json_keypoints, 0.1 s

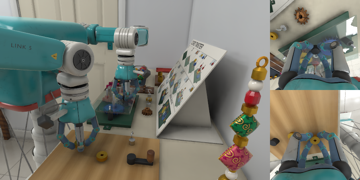R 370 -285 35, -1 0 -100, -62 79 0, 20, tips 0 -17 122, 17 0 123, 0 17 122, -17 0 123. L 402 -19 60, 0 0 -100, 43 -90 0, 19, tips 0 17 119, 15 0 119, 0 -15 119, -16 0 119. Base. Camera 595 -604 314, -24 91 -34, 96 27 3
{"right": {"points": [370.7, -284.9, 154.6, 382.4, -300.5, 34.5, 357.8, -269.1, 34.7], "thumb": [0.0, -16.5, 122.2], "index": [16.5, 0.0, 122.7], "middle": [0.0, 16.7, 122.0], "ring": [-16.5, 0.0, 122.5]}, "left": {"points": [402.0, -19.2, 180.5, 410.4, -36.3, 60.4, 393.6, -1.0, 60.6], "thumb": [0.0, 17.3, 119.2], "index": [15.2, 0.0, 118.9], "middle": [0.0, -15.3, 118.9], "ring": [-16.4, 0.0, 119.1]}, "base": [0.0, 0.0, 0.000]}

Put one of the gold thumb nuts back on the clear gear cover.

{"right": {"points": [364.3, -262.0, 176.3, 374.4, -269.6, 56.3, 355.4, -253.5, 56.3], "thumb": [0.0, -3.4, 115.1], "index": [-5.7, 0.0, 110.5], "middle": [0.0, -3.3, 110.9], "ring": [5.5, 0.0, 109.5]}, "left": {"points": [402.1, -20.0, 184.1, 416.2, -48.9, 64.0, 388.4, 9.8, 64.2], "thumb": [0.0, 29.3, 123.3], "index": [31.2, 0.0, 123.9], "middle": [0.0, -31.2, 123.9], "ring": [-30.4, 0.0, 124.1]}, "base": [0.1, 0.0, 0.000]}
